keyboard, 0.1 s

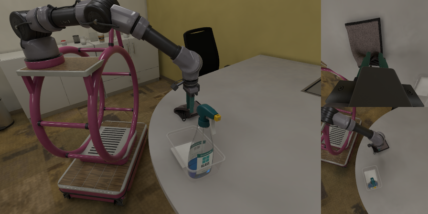R 124 474 763, 4 99 12, 31 10 -95, 24. Camera 515, -3 51 86, 100 5 0

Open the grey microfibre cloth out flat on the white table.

> d5 s1 k2 q4
